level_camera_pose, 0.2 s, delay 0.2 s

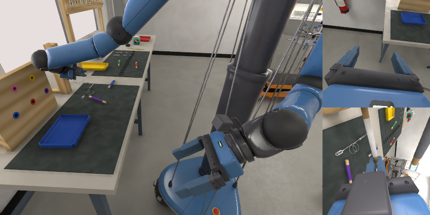R -393 355 796, 24 56 79, 2 -82 57, 11. L 56 331 223, -82 57 -5, 2 11 99, 94. Base. Camera 489, 2 57 82, 100 -4 0
R402589449524556579502418557011 L514583306418557495502511599094 B500500500

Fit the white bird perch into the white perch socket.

R401591452510557581502418557000
